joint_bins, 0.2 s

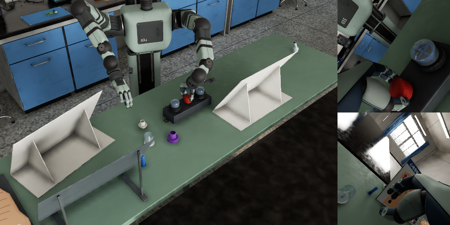R joints 140 29 20 102 10 14 -34, 634 -218 187, 35 6 -94, 92 16 35, 27, tips 12 20 104, 20 59 106, 5 59 105, -8 34 55. L joints 111 1 15 54 -34 -89 -119, 514 102 82, 3 2 -100, 95 31 3, 35, tips 12 -15 105, 20 -62 105, 5 -63 106, -8 -36 47. Torso joints 670. Base. Camera 1836 -351 1097, -75 20 -62, 26 97 0

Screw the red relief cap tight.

128 128 128 128 128 128 128 86 128 128 128 128 128 128 128 128 128 128 128 128 131 131 129 134 131 135 135 111 128 130 128 128 127 128 128 127 128 128 128 128 128 128 128 128
